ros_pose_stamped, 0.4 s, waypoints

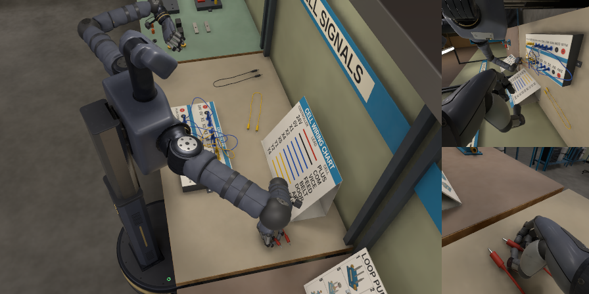R 291 -488 -4, 11 -44 -89, -97 -25 0, 2, tips 18 34 106, 18 58 107, 7 43 74, -10 41 66, -21 39 59. L 387 391 292, 59 -54 -61, 65 76 -4, 13, tips 17 -27 106, 17 -67 108, 7 -43 74, -10 -40 66, -22 -40 59. Base. Camera -223 -896 1385, 33 52 -79, 85 -52 1
right_pose: {position: {x: 0.2913, y: -0.4883, z: -0.0040}, orientation: {x: 0.768, y: -0.596, z: 0.184, w: 0.144}}
right_gripper: {position: 0.0021}
right_thumb: {thumb_x: 0.0182, thumb_y: 0.0336, thumb_z: 0.1060}
right_index: {index_x: 0.0184, index_y: 0.0582, index_z: 0.1075}
right_middle: {middle_x: 0.0065, middle_y: 0.0430, middle_z: 0.0744}
right_ring: {ring_x: -0.0095, ring_y: 0.0405, ring_z: 0.0664}
right_little: {little_x: -0.0215, little_y: 0.0395, little_z: 0.0594}
left_pose: {position: {x: 0.3870, y: 0.3911, z: 0.2915}, orientation: {x: 0.304, y: 0.843, z: -0.170, w: 0.411}}
left_gripper: {position: 0.0130}
left_thumb: {thumb_x: 0.0171, thumb_y: -0.0272, thumb_z: 0.1065}
left_index: {index_x: 0.0172, index_y: -0.0672, index_z: 0.1078}
left_middle: {middle_x: 0.0065, middle_y: -0.0432, middle_z: 0.0739}
left_ring: {ring_x: -0.0099, ring_y: -0.0401, ring_z: 0.0658}
left_little: {little_x: -0.0218, little_y: -0.0396, little_z: 0.0595}
base: {forward: 0.0000, left: 0.0000, turn_left: 0.000}

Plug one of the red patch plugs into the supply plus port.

right_pose: {position: {x: 0.2915, y: -0.4890, z: -0.0062}, orientation: {x: 0.768, y: -0.596, z: 0.184, w: 0.144}}
right_gripper: {position: 0.0000}
right_thumb: {thumb_x: 0.0200, thumb_y: 0.0514, thumb_z: 0.0962}
right_index: {index_x: 0.0216, index_y: 0.0419, index_z: 0.0970}
right_middle: {middle_x: 0.0066, middle_y: 0.0431, middle_z: 0.0691}
right_ring: {ring_x: -0.0095, ring_y: 0.0406, ring_z: 0.0611}
right_little: {little_x: -0.0205, little_y: 0.0395, little_z: 0.0559}
left_pose: {position: {x: 0.3874, y: 0.3903, z: 0.2918}, orientation: {x: 0.304, y: 0.843, z: -0.169, w: 0.410}}
left_gripper: {position: 0.0135}
left_thumb: {thumb_x: 0.0170, thumb_y: -0.0272, thumb_z: 0.1065}
left_index: {index_x: 0.0171, index_y: -0.0671, index_z: 0.1078}
left_middle: {middle_x: 0.0065, middle_y: -0.0433, middle_z: 0.0740}
left_ring: {ring_x: -0.0100, ring_y: -0.0403, ring_z: 0.0652}
left_little: {little_x: -0.0216, little_y: -0.0396, little_z: 0.0595}
base: {forward: 0.0001, left: 0.0000, turn_left: 0.000}
